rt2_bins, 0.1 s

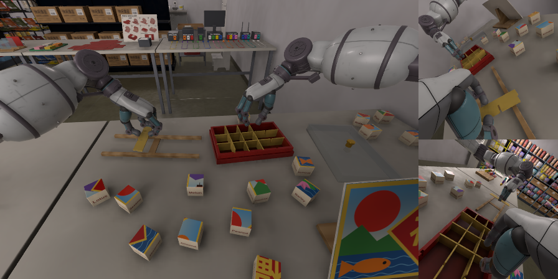R 731 -360 73, -3 10 -99, 18 98 10, 27, tips 21 34 153, 29 81 154, 7 81 154. L 807 24 48, 0 0 -100, 34 94 0, 13, tips 24 -34 134, 26 -80 136, 9 -54 85. Base. Camera 268 -28 430, 73 -25 -63, -33 -94 0

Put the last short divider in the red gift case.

0 128 127 139 119 138 109 197 128 128 128 129 128 128 127 128 128 122 112 137 120 124 146 255 128 128 128 128 128 128 128 128 126 128 128 128
